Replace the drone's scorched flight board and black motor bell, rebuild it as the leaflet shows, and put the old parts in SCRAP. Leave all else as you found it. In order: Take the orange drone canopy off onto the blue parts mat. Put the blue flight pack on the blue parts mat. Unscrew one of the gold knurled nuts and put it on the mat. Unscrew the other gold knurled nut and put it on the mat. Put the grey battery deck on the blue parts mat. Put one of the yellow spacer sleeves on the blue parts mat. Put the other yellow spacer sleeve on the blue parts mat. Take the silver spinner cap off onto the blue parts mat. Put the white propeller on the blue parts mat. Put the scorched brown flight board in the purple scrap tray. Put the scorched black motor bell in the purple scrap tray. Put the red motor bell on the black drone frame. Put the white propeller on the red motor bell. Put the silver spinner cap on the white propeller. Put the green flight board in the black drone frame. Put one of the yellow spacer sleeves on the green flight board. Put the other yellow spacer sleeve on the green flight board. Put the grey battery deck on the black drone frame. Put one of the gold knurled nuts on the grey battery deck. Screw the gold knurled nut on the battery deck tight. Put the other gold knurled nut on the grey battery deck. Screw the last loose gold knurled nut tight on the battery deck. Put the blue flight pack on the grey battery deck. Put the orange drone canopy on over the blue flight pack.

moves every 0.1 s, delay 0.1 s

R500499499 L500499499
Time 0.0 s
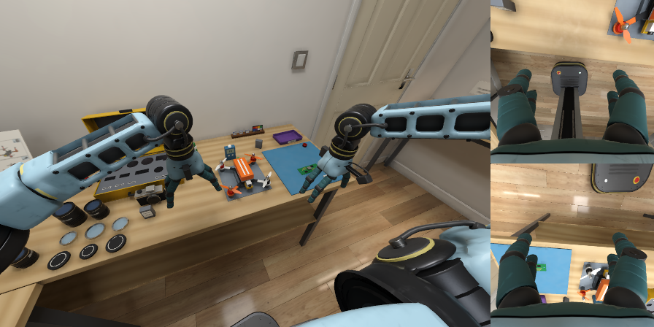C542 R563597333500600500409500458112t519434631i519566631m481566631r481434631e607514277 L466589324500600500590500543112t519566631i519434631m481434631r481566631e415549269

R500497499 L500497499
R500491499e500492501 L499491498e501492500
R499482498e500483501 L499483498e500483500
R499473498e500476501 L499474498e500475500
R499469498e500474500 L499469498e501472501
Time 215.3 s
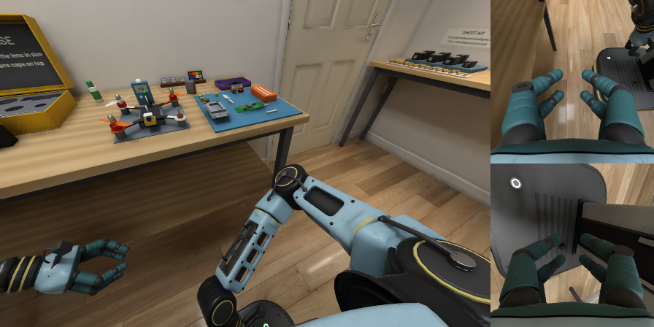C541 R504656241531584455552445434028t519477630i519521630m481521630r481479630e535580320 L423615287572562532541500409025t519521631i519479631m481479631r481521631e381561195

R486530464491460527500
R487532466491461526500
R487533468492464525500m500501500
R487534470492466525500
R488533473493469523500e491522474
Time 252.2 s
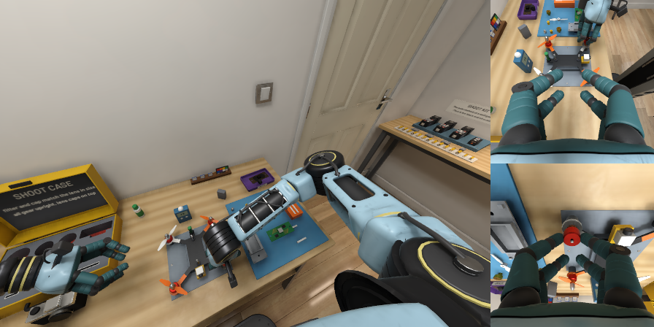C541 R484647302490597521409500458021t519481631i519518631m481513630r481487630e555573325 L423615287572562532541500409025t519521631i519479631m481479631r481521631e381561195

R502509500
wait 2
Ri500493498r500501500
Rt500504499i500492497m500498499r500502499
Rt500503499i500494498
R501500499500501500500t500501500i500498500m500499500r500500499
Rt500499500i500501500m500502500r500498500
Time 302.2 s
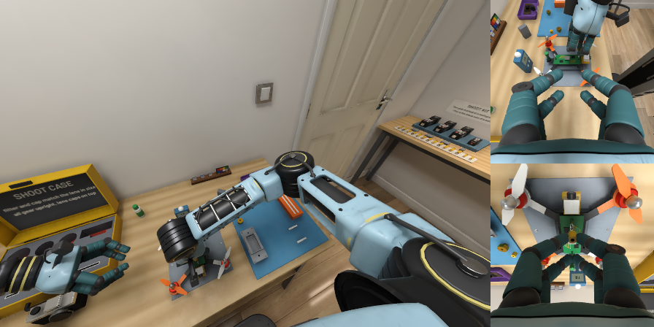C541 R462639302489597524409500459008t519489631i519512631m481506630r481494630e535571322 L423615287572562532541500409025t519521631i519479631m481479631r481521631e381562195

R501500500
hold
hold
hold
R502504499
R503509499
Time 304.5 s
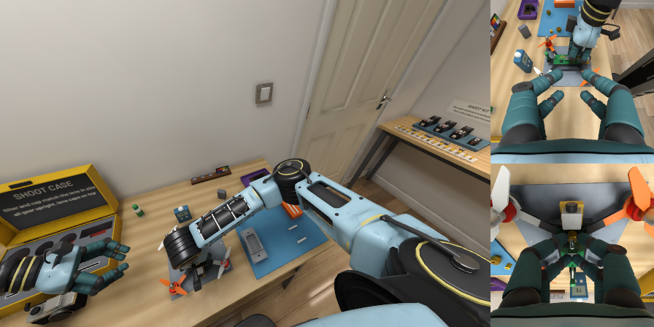C541 R462648302490597524409500460012t519486631i519515631m481508630r481492630e534576321 L423615287572562532541500409025t519521631i519479631m481479631r481521631e381561195

R506476507t500496500i500503500r500492501
R511474516499500499500m500505500r500495501
R519481530498500499500e525484511
R527489542496500498500e535485511
R532497551495500498500r500499500e541489509
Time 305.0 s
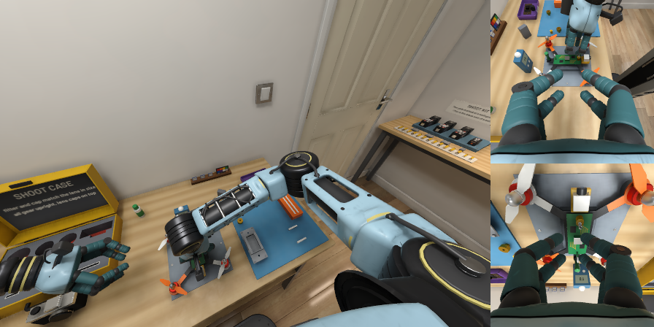C541 R465639307490597523409500459023t519480631i519520631m481519631r481482631e539571324 L423615287572562532541500409025t519521631i519479631m481479631r481521631e381562195

R534500555495500498500e541491506
R535503556495500497500e538494503
R535503556495500497500e534495501
R535504556495501497500e528495500
R533505554495501498500e523496499
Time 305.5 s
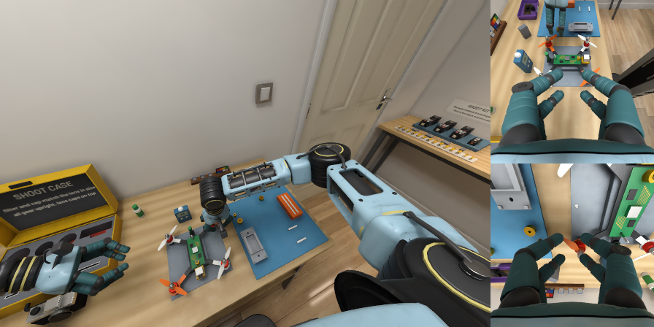C542 R479640330493599515409500459023t519480631i519520631m481519631r481481631e557567326 L423615287572562532541500409025t519521631i519479631m481479631r481521631e381561195

R529510547496500498500
R523516537
R515519523499500499500
R508518510
R503512503
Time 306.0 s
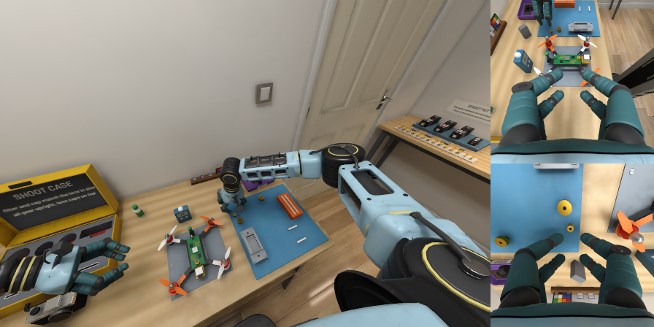C542 R490645349496600508409500459023t519480631i519519631m481519631r481481631e563567326 L423615287572562532541500409025t519521631i519479631m481479631r481521631e381561194

R501506500500500500500
hold
hold
R501499499
hold
hold
R501499499
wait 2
R499505500
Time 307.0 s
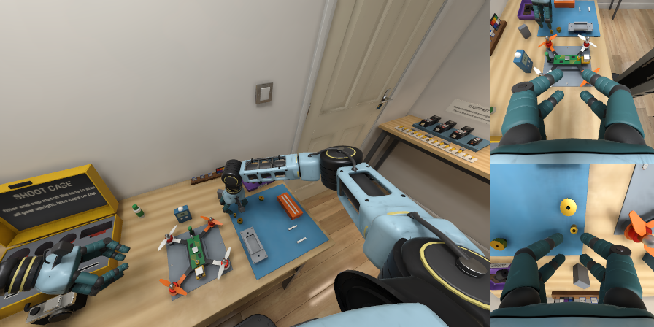C542 R491648350496600508409500459023t519480631i519519631m481519631r481481631e563569325 L423615287572562532541500409025t519521631i519479631m481479631r481521631e381561195

R497510500
R497516500
R499518500
R500517499
R501513499
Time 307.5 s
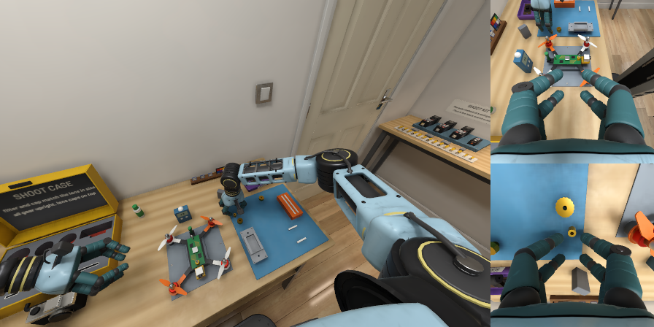C542 R490653350496600508409500459023t519480631i519519631m481519631r481481631e561571325 L423615287572562532541500409025t519521631i519479631m481479631r481521631e381561195

R501507499
R501503499
hold
hold
hold
Rt500505500i500494500m500496500r500505500
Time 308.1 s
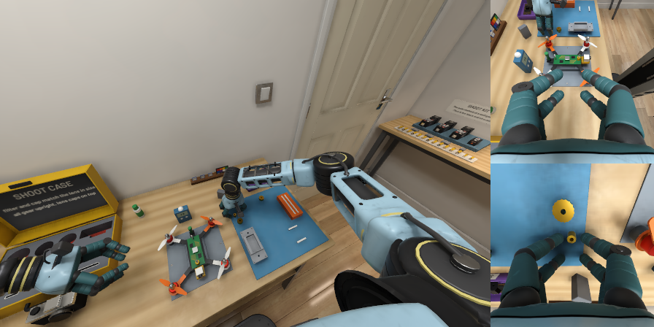C542 R490656350496600508409500459023t519480631i519519631m481519631r481481631e560573325 L423615287572562532541500409025t519521631i519479631m481479631r481521631e381561195

hold
Rt500505500i500494500m500496500r500505500
Rt500505500i500494500m500496500r500505500
Rt500505500i500494500m500496500r500505500
Rt500505500i500494500m500496500r500505500
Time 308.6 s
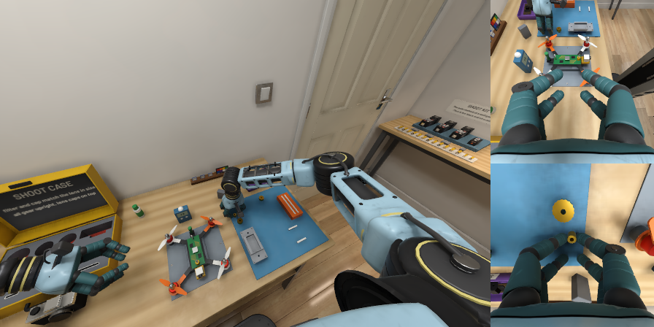C542 R490656350496600508409500459010t519486631i519513632m481514631r481487631e560573325 L423615287572562532541500409025t519521631i519479631m481479631r481521631e381561195

Rt500499500i500500499m500496500r500505500
Ri500500499m500496500r500505500
Rt500499499m500496500r500505500
Rm500496500r500504500
Rm500496501
